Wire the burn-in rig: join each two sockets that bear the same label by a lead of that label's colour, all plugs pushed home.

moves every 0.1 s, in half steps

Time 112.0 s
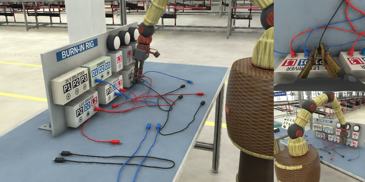C520 R498624640481598507463500407014e563473598

R477494509
R475492511503500507500
R471490512
R468490513504500509500
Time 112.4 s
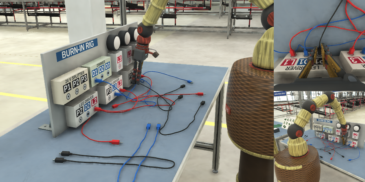C520 R497624640482598507463499407014e562474598

R471490512
R471488512506500510500
R468488513
R468488513
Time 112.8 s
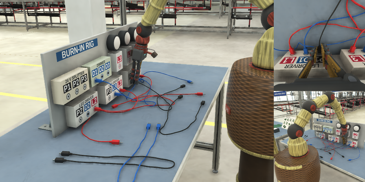C520 R495624641481598508463500407014e561475598

R464488514504500509500
R459488517506500512500
R500498500500500500500
hold
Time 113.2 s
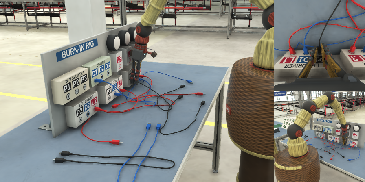C520 R495624641481598507463500407014e561475598

hold
hold
hold
hold
R502496498500500500500
